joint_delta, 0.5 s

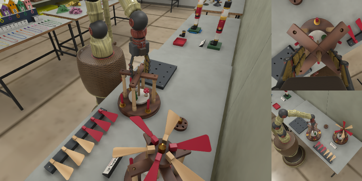R joints 25 -2 30 101 0 51 9, 467 -207 216, 0 0 -100, -56 -83 0, 77. Torso joints 195. Base. Camera 814 -846 726, -38 65 -66, 87 48 -3

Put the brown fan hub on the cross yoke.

R500517517502505471496492 B500500500
